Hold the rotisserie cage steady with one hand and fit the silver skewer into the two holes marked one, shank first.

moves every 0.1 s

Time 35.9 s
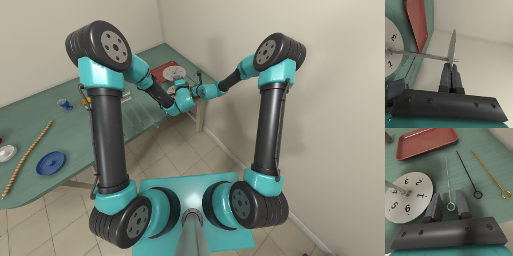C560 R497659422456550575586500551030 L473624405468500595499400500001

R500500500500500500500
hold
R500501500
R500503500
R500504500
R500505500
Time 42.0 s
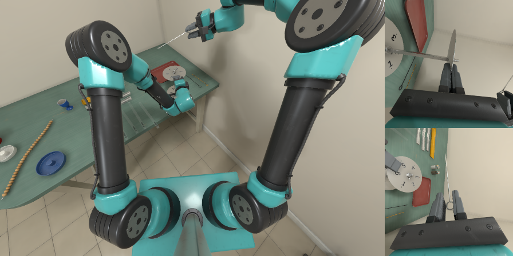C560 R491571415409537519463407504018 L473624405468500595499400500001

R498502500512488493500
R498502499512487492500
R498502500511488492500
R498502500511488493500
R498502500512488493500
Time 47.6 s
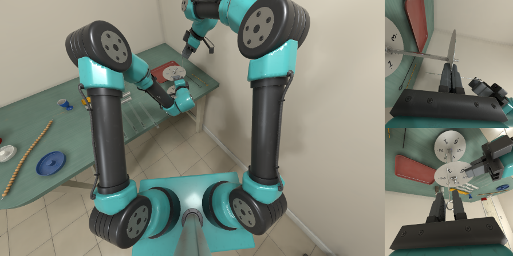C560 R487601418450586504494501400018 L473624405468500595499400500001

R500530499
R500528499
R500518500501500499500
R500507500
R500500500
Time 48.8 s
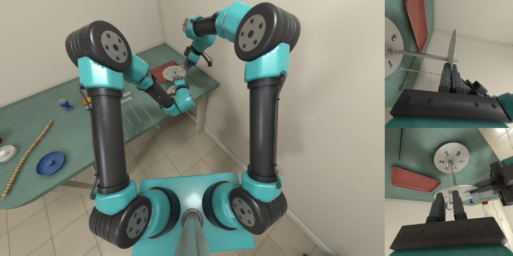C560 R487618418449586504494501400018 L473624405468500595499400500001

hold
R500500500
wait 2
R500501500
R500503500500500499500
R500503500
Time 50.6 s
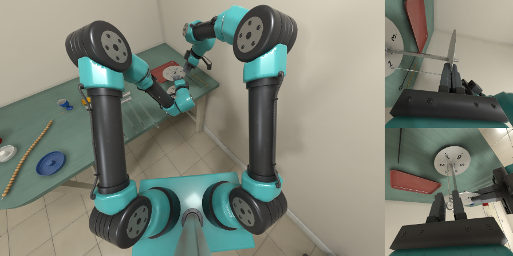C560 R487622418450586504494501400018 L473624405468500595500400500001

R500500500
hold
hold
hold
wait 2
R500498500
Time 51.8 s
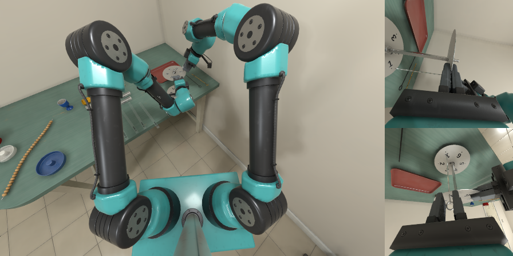C560 R487620418450587504494502400018 L473624405468500595499400500001

R500502500500500500500
hold
hold
hold
R500501500
R500503500
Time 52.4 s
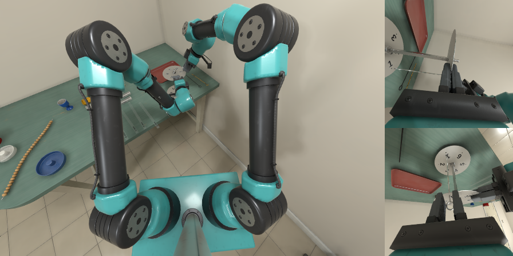C560 R487621418450587504494502400018 L473624405468500595499400500001

R500505500
R500505500
R500505500
R500505500
R500506500
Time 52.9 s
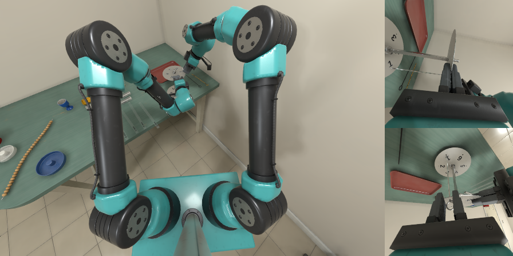C560 R487623418450587505494502400018 L473624405468500595499400500001

R500506500
R500500500
hold
hold
hold
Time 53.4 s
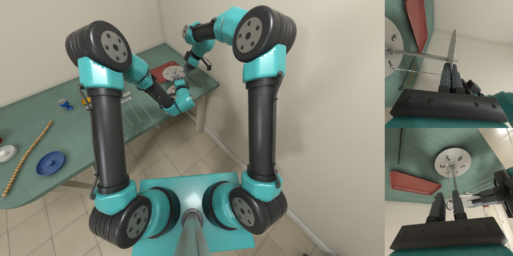C560 R487623418450587504494502400018 L473624405468500595500400500001

hold
hold
R500500500500500500514
hold
hold
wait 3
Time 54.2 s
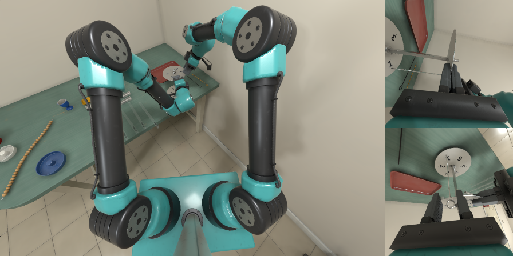C560 R487623418450587504494502400032 L473624405468500595500400500001

R501497500 L500500500500500500523
R504491499
R507482499
R511473499
R513467499 L501501498500500500507
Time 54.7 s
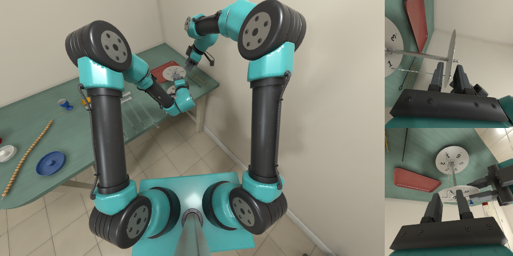C560 R491614418450587504494502400032 L473624404468500595500400500026

R513465499 L503500491
R511468500 L505500483500500500503
R509474499 L508500474
R506484499 L510500469
R503492500 L511500467
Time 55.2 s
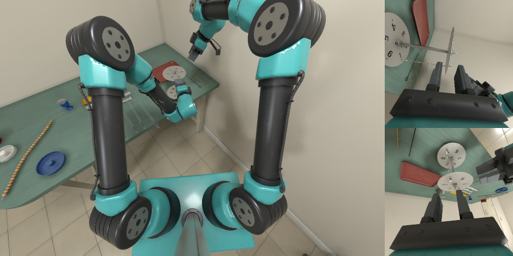C560 R495601417450587505494502400032 L477624392469500595499400500029

L509500470
L508500476
L505500484
L502500493
hold
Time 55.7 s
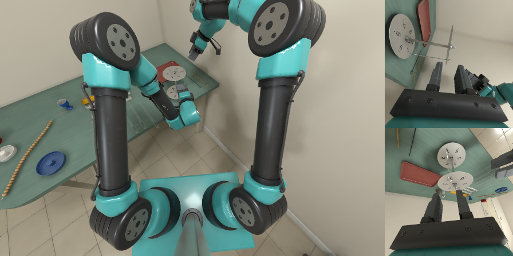C560 R496601417451587504494502400032 L480624383469500595499400500029

hold
hold
hold
hold
hold
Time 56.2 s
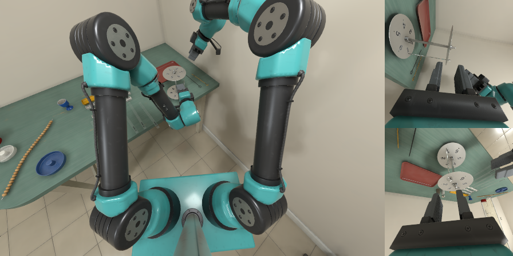C560 R496601417450587504494502400032 L480624383468500595499400500029

hold
hold
hold
hold
hold
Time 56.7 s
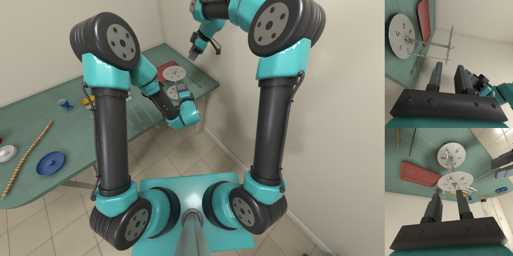C560 R496601417450587504494502400032 L480624383468500595499400500029

done
